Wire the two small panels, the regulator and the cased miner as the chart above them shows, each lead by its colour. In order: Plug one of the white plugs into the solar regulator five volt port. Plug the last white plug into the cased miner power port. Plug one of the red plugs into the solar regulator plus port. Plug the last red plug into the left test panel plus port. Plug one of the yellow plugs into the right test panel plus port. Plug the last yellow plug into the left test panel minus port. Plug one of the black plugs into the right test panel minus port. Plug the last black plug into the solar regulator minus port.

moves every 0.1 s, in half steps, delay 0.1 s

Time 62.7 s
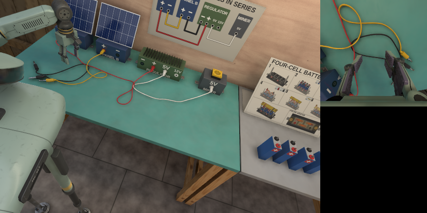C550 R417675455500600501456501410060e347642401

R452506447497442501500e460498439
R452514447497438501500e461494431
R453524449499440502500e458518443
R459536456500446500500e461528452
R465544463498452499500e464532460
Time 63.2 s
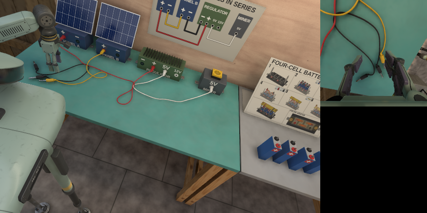C550 R404679440500600501510501401060e336645384

R478538474498470499500e475526475
R490528487500488500500e487518489
R495516496
R498504499
hold
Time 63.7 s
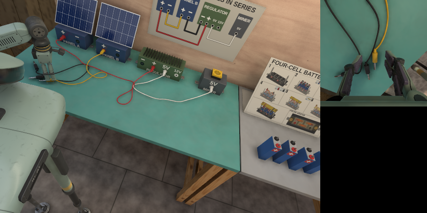C550 R400687436500600501529501404060e332649380

R500500500
R500502500498500499464
R501506498
R501514496
R500526494499498502500
R500534494
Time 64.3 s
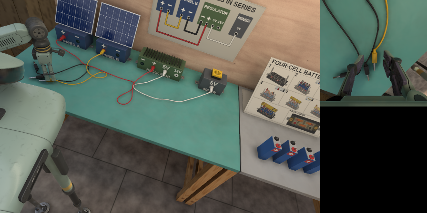C550 R400690435500600500530500405039e331651380

R499530497
R500520500
hold
hold
R500500500
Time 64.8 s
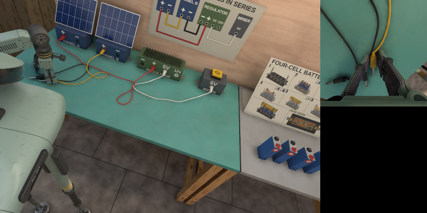C550 R400695434500600500530500405024e330652380

hold
R500500500500500500476
hold
hold
hold
hold
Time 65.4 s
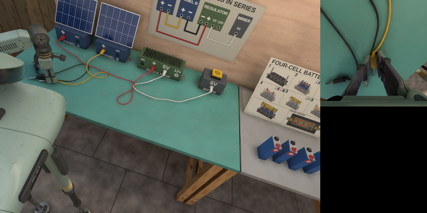C550 R400695434500600500530500405016e330652380

hold
R500498500
R499488502
R500474506500502500500
R502458516500518500500
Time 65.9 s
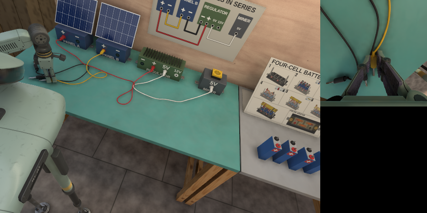C550 R400693435500600500530500405016e331651381

R504446523500534500500
R504444534500548500500
R503454540500556500500
R505466547502558501500
R506474554502558501500e525494540
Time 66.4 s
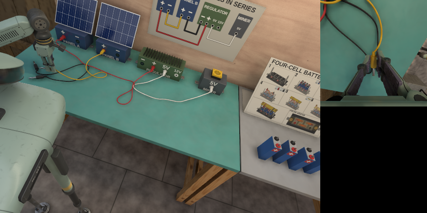C550 R401680443500600499491499400016e336652393

R507484559500560500500e528482533
R507490559500560500500
R507496559502558501500e526500538
R507500563502560501500e528492533
R507500563502560501500e528502537
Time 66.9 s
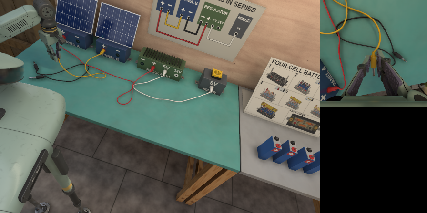C550 R403676459500600499439499421016e344650403

R508502561503560499500e528514543
R506504561503560499500e527504534
R506502561502560501500e533490530
R506502561502560501500e535498536
R507508563502560501500e534512539
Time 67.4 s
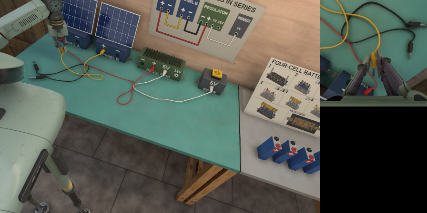C550 R405677476500600499406500466016e352651413

R506518561500560500500
R506524556502558501500
R508532550503554499500
R509538547502546501500
R508528540502526501500
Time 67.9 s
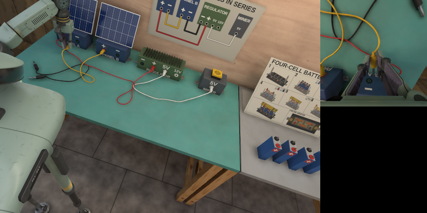C550 R406683491500600499402500518016e361657423

R506514528
R503504514
R500500504500500500500
hold
hold
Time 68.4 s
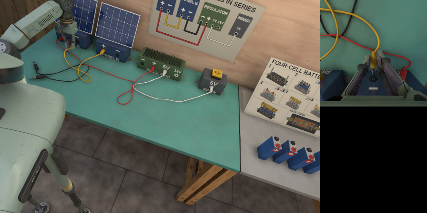C550 R408686496500600500403500526016e363658425

R503500508
R505500515
R505500519502502501500
R505500519
R506500522
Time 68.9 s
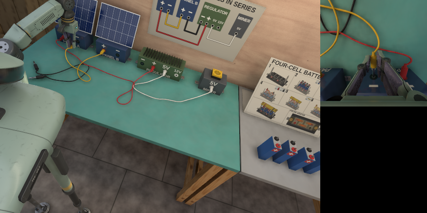C550 R409686500500600500404500526016e367658427

R508500524503500499500
R507500526
R509500527504500500500
R509500527
R509500527
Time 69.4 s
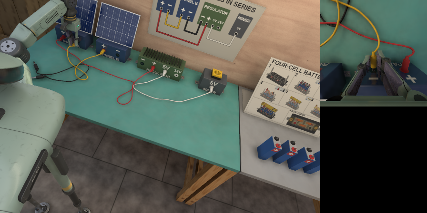C550 R410686506500600501404500526016e373657430

R509500521505500498500
R507500516
hold
hold
R502500505503500499500
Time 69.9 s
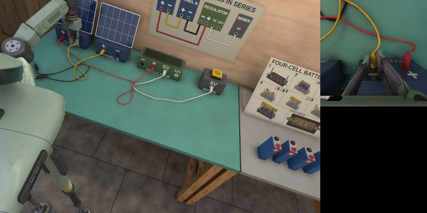C550 R411686507500600500403500526016e375657431

R499500497498500499500
hold
R499500497
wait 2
R499500497497500501518
hold
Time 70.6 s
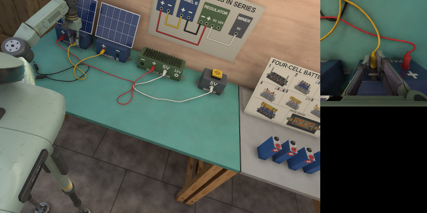C550 R411686507500600500403500526016e375657431

hold
hold
hold
hold
R500494496
